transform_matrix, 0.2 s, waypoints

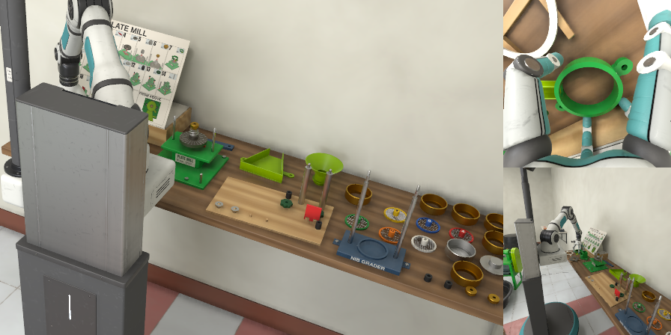R 495 434 30, 0 0 -100, 100 -2 0, 119, tips 0 -68 147, 110 -36 132, 40 55 147, -40 54 147, -107 -35 135. Base. Camera -1106 -655 1119, 82 22 -53, 34 -93 13
matrix: 0.020 1.000 -0.001 0.495 1.000 -0.020 0.000 0.434 0.000 -0.001 -1.000 0.030; gripper: 0.119; thumb: 0.000 -0.068 0.147; index: 0.110 -0.036 0.132; middle: 0.040 0.055 0.147; ring: -0.040 0.054 0.147; little: -0.107 -0.035 0.135
base: 0.000 0.000 0.000

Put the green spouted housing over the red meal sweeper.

matrix: 0.020 1.000 -0.001 0.494 1.000 -0.020 0.000 0.434 0.000 -0.001 -1.000 0.030; gripper: 0.102; thumb: 0.000 -0.058 0.147; index: 0.108 -0.035 0.134; middle: 0.033 0.046 0.147; ring: -0.033 0.044 0.147; little: -0.109 -0.035 0.132
